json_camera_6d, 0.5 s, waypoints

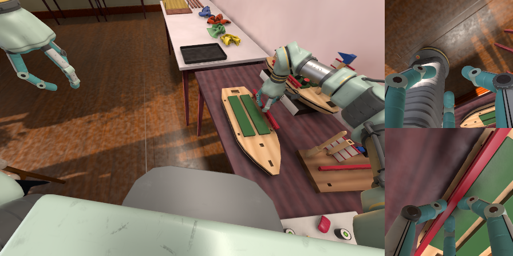R 351 -106 671, 9 59 80, -99 17 -2, 21, tips 0 -12 147, 18 12 146, -18 12 146. L -342 -127 372, 1 59 81, -15 -80 58, 46, tips 0 31 146, 26 -15 147, -27 -15 147. Base. Camera 585, 0 -59 -81
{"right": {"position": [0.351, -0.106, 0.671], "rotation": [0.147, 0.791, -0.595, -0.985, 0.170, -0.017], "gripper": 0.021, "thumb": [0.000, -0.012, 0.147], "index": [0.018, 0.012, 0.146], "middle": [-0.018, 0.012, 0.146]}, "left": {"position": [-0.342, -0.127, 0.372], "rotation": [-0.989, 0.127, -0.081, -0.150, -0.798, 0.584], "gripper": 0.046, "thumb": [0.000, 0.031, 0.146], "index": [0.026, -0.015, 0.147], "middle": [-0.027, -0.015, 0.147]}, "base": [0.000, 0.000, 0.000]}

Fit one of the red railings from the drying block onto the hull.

{"right": {"position": [0.351, -0.097, 0.682], "rotation": [0.142, 0.788, -0.599, -0.985, 0.170, -0.010], "gripper": 0.006, "thumb": [0.000, 0.000, 0.142], "index": [0.015, 0.002, 0.144], "middle": [-0.015, 0.003, 0.143]}, "left": {"position": [-0.342, -0.127, 0.372], "rotation": [-0.989, 0.127, -0.081, -0.150, -0.798, 0.584], "gripper": 0.046, "thumb": [0.000, 0.031, 0.147], "index": [0.027, -0.016, 0.147], "middle": [-0.026, -0.016, 0.147]}, "base": [0.000, 0.000, 0.000]}
